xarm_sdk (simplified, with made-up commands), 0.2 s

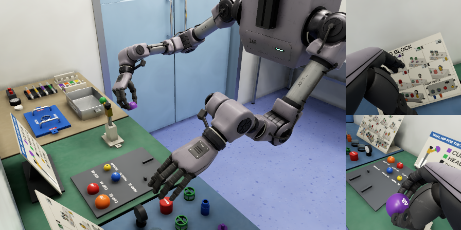R 458 -384 182, -11 39 -92, 92 40 6, 37, tips 15 21 124, 23 73 126, 5 73 125, -12 43 56, -28 40 51. L 646 209 285, 31 -24 -92, -95 -17 -28, 96, tips 15 12 123, 26 -105 124, 5 -106 125, -16 -106 122, -40 -102 103. Base. Camera 964 691 819, -48 -71 -51, -82 57 -1
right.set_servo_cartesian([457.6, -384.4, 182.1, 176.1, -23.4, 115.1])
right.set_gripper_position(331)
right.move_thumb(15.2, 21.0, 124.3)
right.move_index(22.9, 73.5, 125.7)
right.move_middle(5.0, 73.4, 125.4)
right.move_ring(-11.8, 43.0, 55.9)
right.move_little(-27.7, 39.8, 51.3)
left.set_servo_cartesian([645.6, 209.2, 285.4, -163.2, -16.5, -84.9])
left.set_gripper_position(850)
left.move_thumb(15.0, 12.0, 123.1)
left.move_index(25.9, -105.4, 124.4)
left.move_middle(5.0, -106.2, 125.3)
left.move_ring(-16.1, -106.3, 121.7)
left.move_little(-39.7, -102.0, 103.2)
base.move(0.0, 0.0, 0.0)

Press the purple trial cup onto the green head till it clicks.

right.set_servo_cartesian([466.3, -423.2, 216.0, 175.1, -29.7, 114.0])
right.set_gripper_position(198)
right.move_thumb(17.2, 42.4, 119.3)
right.move_index(21.8, 61.8, 123.5)
right.move_middle(5.0, 62.7, 122.3)
right.move_ring(-11.7, 42.8, 55.8)
right.move_little(-27.3, 39.1, 51.5)
left.set_servo_cartesian([645.7, 209.3, 285.5, -163.2, -16.4, -84.9])
